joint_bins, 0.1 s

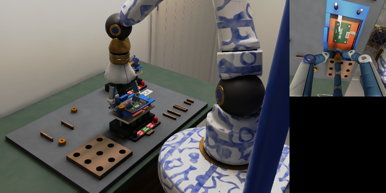R joints 40 21 52 124 -24 45 -133, 417 29 125, 0 0 -100, -94 35 0, 30, tips 0 -23 147, 20 11 146, -20 11 146. Torso joints 516. Base. Camera -161 666 630, 53 -70 -48, -79 -61 2

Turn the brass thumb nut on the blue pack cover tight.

128 128 128 128 128 128 126 53 128 128 128 128 128 128 128 128 128 128 128 128 128
